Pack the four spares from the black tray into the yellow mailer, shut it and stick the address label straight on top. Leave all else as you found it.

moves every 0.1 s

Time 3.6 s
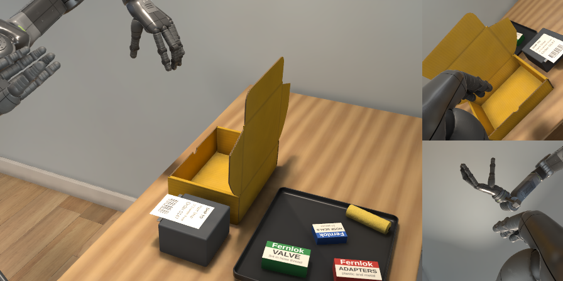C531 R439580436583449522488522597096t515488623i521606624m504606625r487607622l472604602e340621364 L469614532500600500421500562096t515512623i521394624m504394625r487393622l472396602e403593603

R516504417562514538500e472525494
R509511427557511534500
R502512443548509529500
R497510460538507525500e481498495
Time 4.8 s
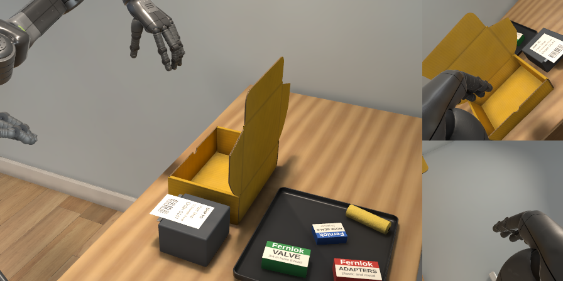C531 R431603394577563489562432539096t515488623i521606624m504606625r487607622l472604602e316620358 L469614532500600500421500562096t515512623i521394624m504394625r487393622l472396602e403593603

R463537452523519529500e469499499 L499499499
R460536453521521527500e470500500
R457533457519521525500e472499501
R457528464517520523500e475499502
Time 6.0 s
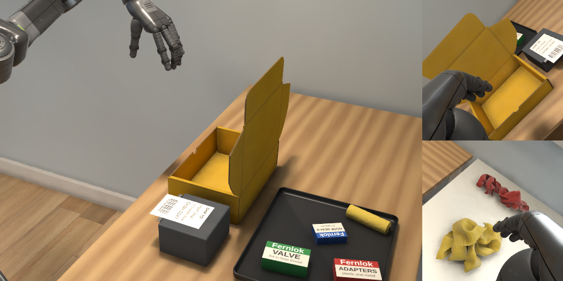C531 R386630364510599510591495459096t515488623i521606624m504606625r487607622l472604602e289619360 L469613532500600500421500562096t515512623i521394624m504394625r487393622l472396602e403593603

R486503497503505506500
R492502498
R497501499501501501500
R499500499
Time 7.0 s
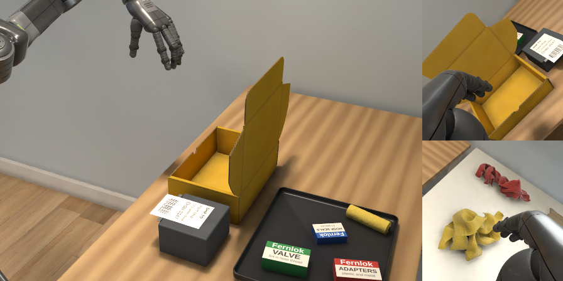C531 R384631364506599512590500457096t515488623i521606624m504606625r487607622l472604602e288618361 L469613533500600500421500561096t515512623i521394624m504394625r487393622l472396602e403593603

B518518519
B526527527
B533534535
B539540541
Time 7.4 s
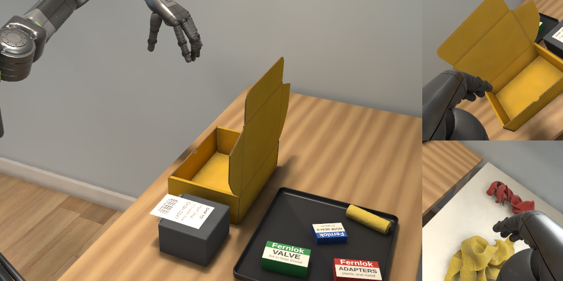C531 R411631370505599513593500464096t515488623i521606624m504606625r487607622l472604602e312618360 L482614546500600500416500554096t515512623i521394624m504394625r487393622l472396602e409593610

B543544546
B546548550
B546550551
B548552553
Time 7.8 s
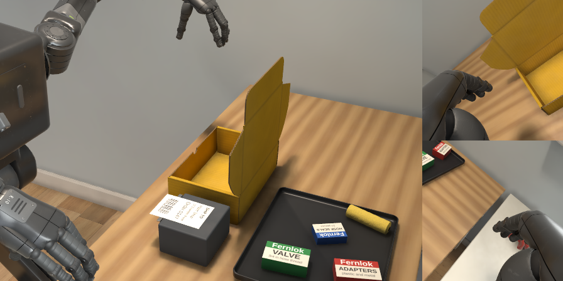C531 R454631387503599514598500478096t515488623i521606624m504606625r487607622l472604602e356618362 L499613571500600500409500542096t515512623i521394624m504394625r487393622l472396602e417593623

B547551552
B546548550
B542544546
B539540542
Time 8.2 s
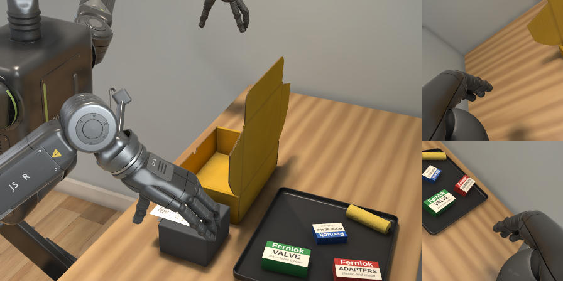C531 R494631410501599514600500492096t515488623i521606624m504606625r487607622l472604602e402618371 L513614599500600500404500528096t515512623i521394624m504394625r487393622l472396602e424593639

B532534535
B526527528
B519519521
B511511512
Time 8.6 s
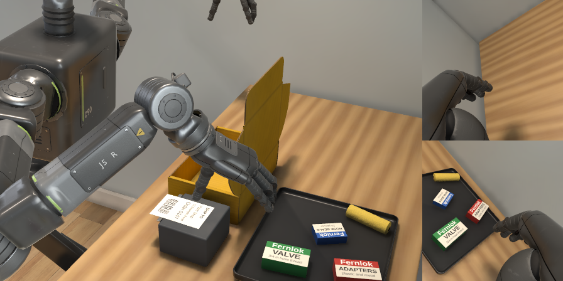C531 R514631425500599513600500500096t515488623i521606624m504606625r487607622l472604602e427618380 L518614614500600499402500521096t515512623i521394624m504394625r487393622l472396602e427593648

hold
hold
hold
hold
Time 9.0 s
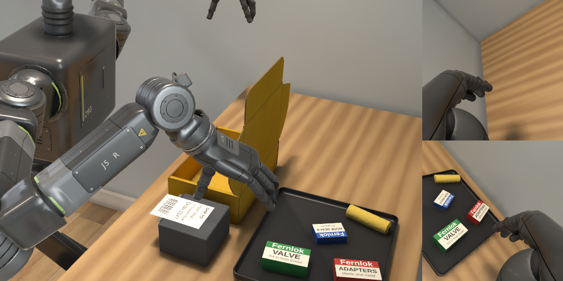C531 R514631424500599514600500500096t515488623i521606624m504606625r487607622l472604602e429618381 L517613614500600500402500521096t515512623i521394624m504394625r487393622l472396602e428593649

hold
hold
hold
hold
hold
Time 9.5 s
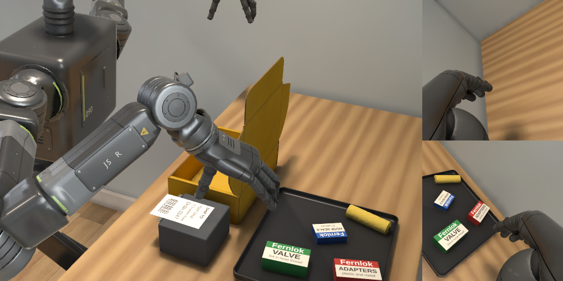C531 R514631425500599514600500500096t515488623i521606624m504606625r487607622l472604602e430618381 L518614615500600500402500521096t515512623i521394624m504394625r487393622l472396602e428593649

R506506503498493499500t500504501i500496501m500496500r500496500l500497502
R511513507496486497500t500510501i500490501m500490500r500490500l500493504
R515517509495482496500t500510501i500488501m500488500r500488500l500491504
R515517509495481496500t500506500i500495500m500490500r500490500l501492504
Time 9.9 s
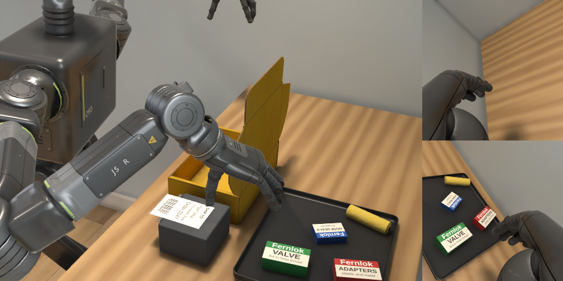C531 R518635427502600510599497515085t515497624i521596626m504597625r488597622l472598606e432620381 L518614615500600500402500521096t515512623i521394624m504394625r487393622l472396602e428593649

R515517509495481496500t500505500i500496500m500495500r500495500l500498501
R515517510495481496500i500499500m500499500l500498501
R515517509495482496500t500509501i500495500m500499500r500499500
R514516509495482496500t500501500i500501500
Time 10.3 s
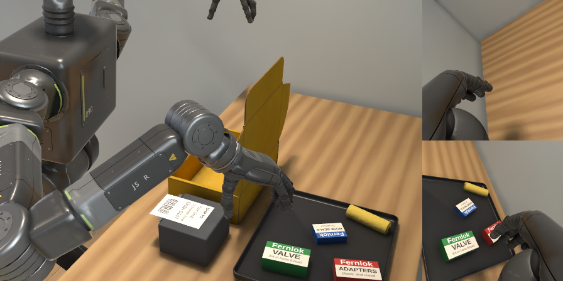C531 R523641431505600504592494540075t515503625i521592626m504593625r488592622l472594608e437624383 L518614615500600500402500521096t515512623i521394624m504394625r487393622l472396602e428593649

R514517508495482497500t500505500i500498500m500498500
R514516509495482496500t500498500i500501500m500499500
R514517509495481496500t500498500i500499500
R514516509495481496500
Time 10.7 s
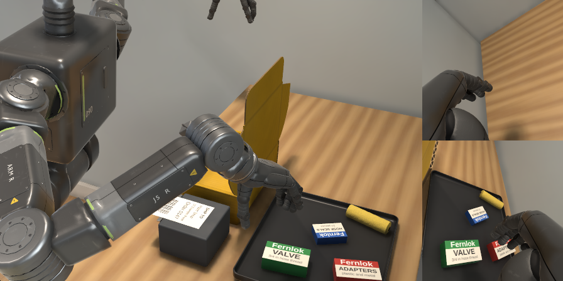C531 R529648434510600498578493562073t515504625i521591626m504591625r488592622l472593608e442628386 L518614615500600500402500521096t515512623i521394624m504394625r487393622l472396602e428593649

R514516509495482496500
R514516509495482496500
R514517508495482496500
R514517508495481497500
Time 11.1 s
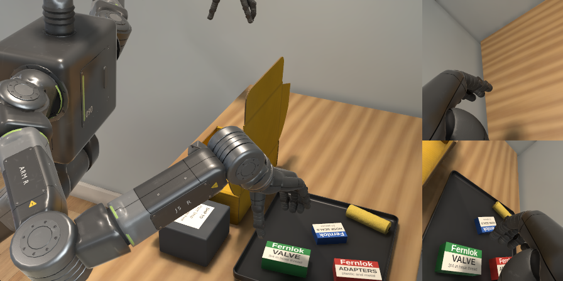C531 R535655438516599495560494580074t515503625i521591626m504591625r488592622l472593608e448632389 L518614615500600500402500521096t515512623i521394624m504394625r487393622l472396602e428593649

R514517508495481497500
R514516509495482496500
R514516508495482496500
R513515508495483496500e515503510
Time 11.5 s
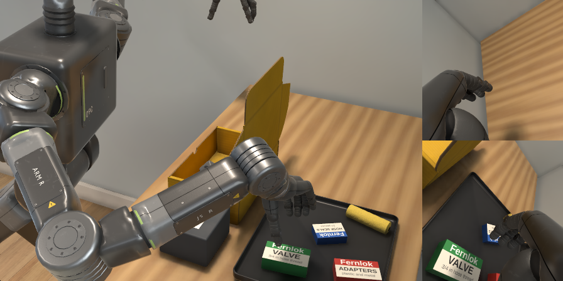C531 R541661441522597493538498592074t515503625i521591626m504591625r488592622l472593608e455635394 L518614615500600500402500521096t515512623i521394624m504394625r487393622l472396602e428593649

R508510505497488497500
hold
hold
hold
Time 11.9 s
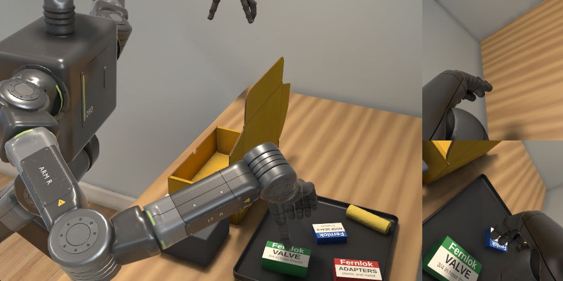C531 R543664443525597493528500596074t515503625i521591626m504591625r488592622l472593608e458635395 L518614615500600500402500521096t515512623i521394624m504394625r487393622l472396602e428593649

hold
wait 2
R500499498
hold
hold
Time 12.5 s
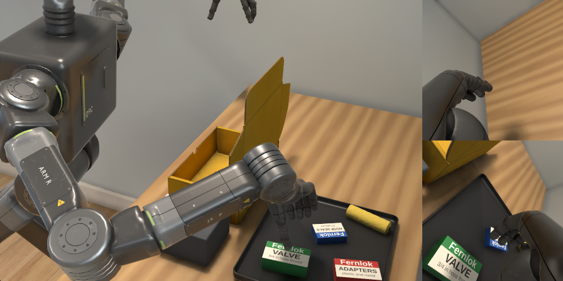C531 R543664442525597493528500596074t515503625i521591626m504591625r488592622l472593608e458635395 L518614615500600500402500521096t515512623i521394624m504394625r487393622l472396602e428593649

hold
R499514500
R499529500
R498540500
R499537500
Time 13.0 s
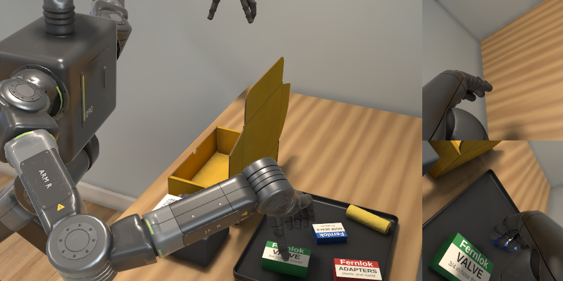C531 R543673443525597493528500596074t515503625i521591626m504591625r488592622l472593608e456639396 L518614615500600500402500521096t515512623i521394624m504394625r487393622l472396602e428593649

R499530500
R499522500
R499512499
hold
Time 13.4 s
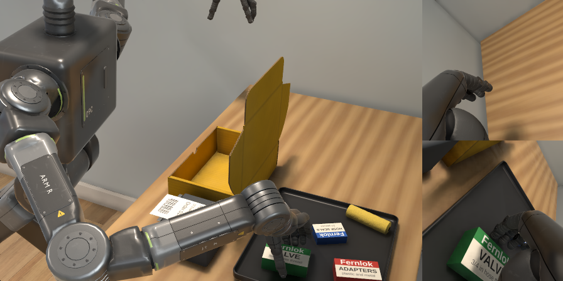C531 R542683443525597493528500596074t515503625i521591626m504591625r488592622l472593608e455643397 L518614615500600500402500521096t515512623i521394624m504394625r487393622l472396602e428593649

R500500499
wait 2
Rt500503500i500496500m500495500r500495500l500491501
hold
R500499500t500504500i500496500m500495500r500495500l500493501
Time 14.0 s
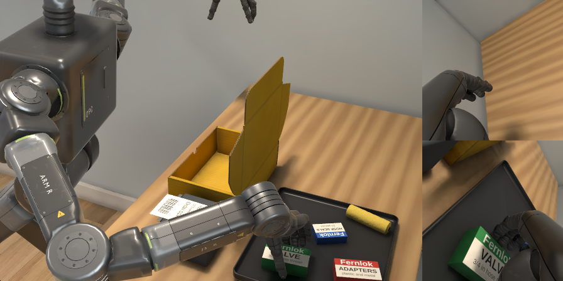C531 R542683443525597493528500596068t515504625i521588626m504588625r488588622l472585609e455643397 L518614615500600500402500521096t515512623i521394624m504394625r487393622l472396602e428593649

Rt500503500i500496500m500495500r500495500l500494500
Rt500503500i500496500m500495500r500495500l500494500
Rt500503500i500496500m500495500r500495500
Rt500504500i500496500m500495500r500495500l500494500
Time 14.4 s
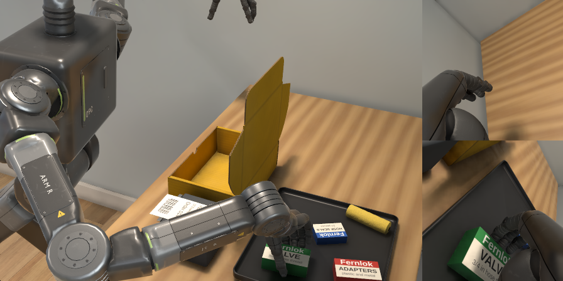C531 R542683443525597493528500596060t515508625i521583626m504582625r488582622l472579609e455643397 L518614615500600500402500521096t515512623i521394624m504394625r487393622l472396602e428593649

Rt500504500i500495500m500495500r500495500l500494500
Rt500504500i500495500m500495500r500495500l500494500
Rt500504500i500495500m500495500r500495500l500494500
Rt500504500i500495500m500495500r500495500l501495500
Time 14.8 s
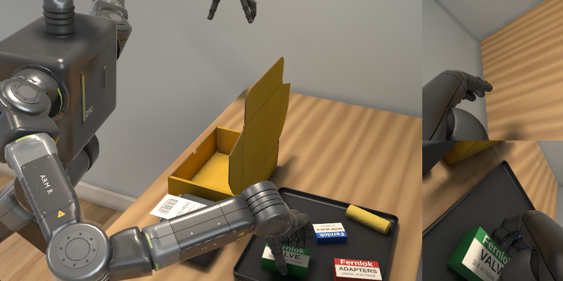C531 R543683443525597493528500596050t515512625i521578626m504576626r488576622l472571609e455643397 L518614615500600500402500521096t515512623i521394624m504394625r487393622l472396602e428593649

Rt500499500i500495500m500500499r500495500l501495500
Rt500502500i500499500m500499500r500499500l500501500
Rt500508499i500498499m500498499r500499500l500504500
Rt500515498i500496499m500496499
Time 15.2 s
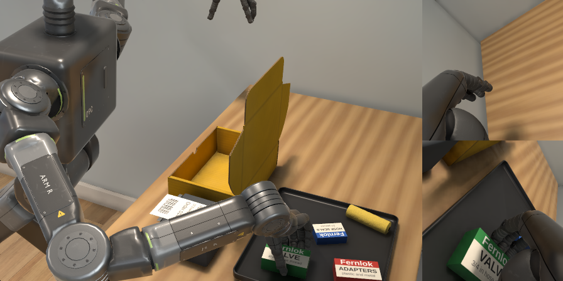C531 R542683443525597493528500596049t516511625i521575626m504575625r488574622l472570609e455643397 L518614615500600500402500521096t515512623i521394624m504394625r487393622l472396602e428593649

Rt500517498i500493499m500496499r500498499
R500499499m500495499
Rt500516498i500491499m500494499l500499500
hold
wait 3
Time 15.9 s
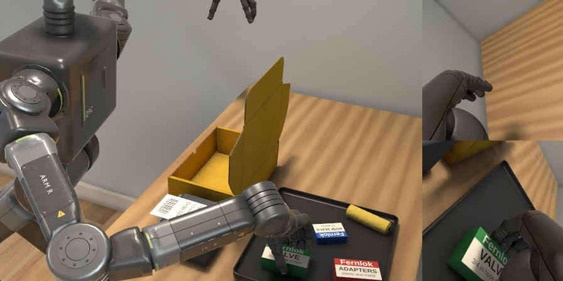C531 R543683443525597493528500596047t516513624i521575626m504575625r487574621l472571609e455643397 L518614615500600500402500521096t515512623i521394624m504394625r487393622l472396602e428593649

R499492499
R499479499
R496464499
R490455499500501501500
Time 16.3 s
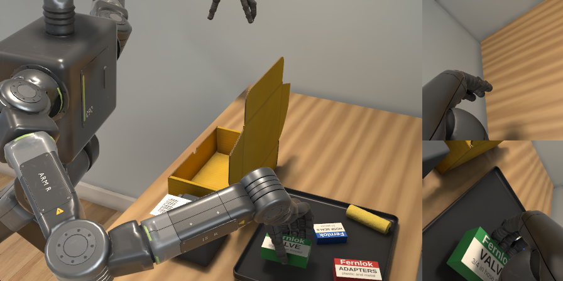C531 R542674443525596493528500596047t516513624i521575626m504575625r487574621l472571609e455640396 L518614615500600500402500521096t515512623i521394624m504394625r487393622l472396602e428593649

R481457497504502504500e492481488
R471465495509504508500
R462478493513506512500t499516498
R455486492514507513500
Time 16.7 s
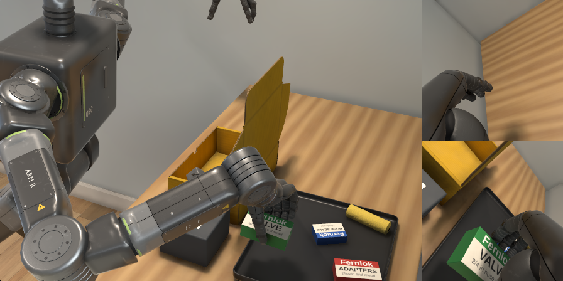C531 R529662441514599503535492593047t516513624i521575626m504575625r487574621l472571609e450635391 L518614615500600500402500521096t515512623i521394624m504394625r487393622l472396602e428593649

R449490493515507513500
R446492495514506513500
R446493499513506513500
R449494504512506512500
